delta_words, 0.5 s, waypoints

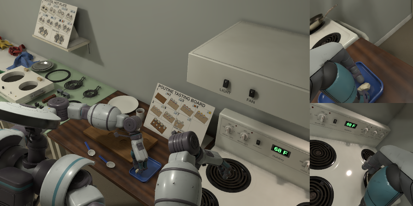R 200 921 784, 0 100 -1, 97 0 25, 119, tips 21 -14 152, 30 130 154, 6 130 155. L -101 1219 1092, -9 99 -6, -55 0 84, 9, tips 21 -37 153, 23 -79 155, 9 -54 92. Camera 1248, 0 58 81, 100 1 0

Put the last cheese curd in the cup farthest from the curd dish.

R right 0t500500500 L left 3 down 1 near 2 tipaway 0 close 9t500492499i500505499m500500498
